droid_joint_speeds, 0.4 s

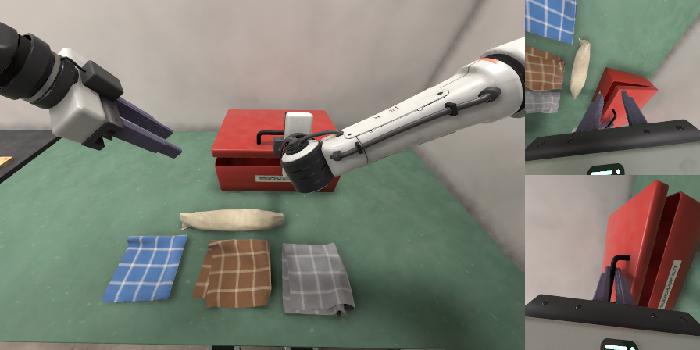R joints 117 17 -124 119 33 -79 32, 584 -70 999, 92 -2 -38, -38 1 -92, 12. L joints 101 65 -72 125 93 -79 0, 456 189 1061, 48 -31 -82, 81 51 28, 43. Torso joints 309. Base. Head 0 46. Camera 151 0 1279, 70 0 -72, 0 -100 0

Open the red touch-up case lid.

[0.17, 0.06, 0.07, -0.07, 0.27, 0.19, -0.19, 0.93, -0.16, 0.16, -0.03, 0.22, -0.52, 0.41, 0.51, 0.69, -0.003, 0.000, 0.000, 0.000, 0.00, 0.00]
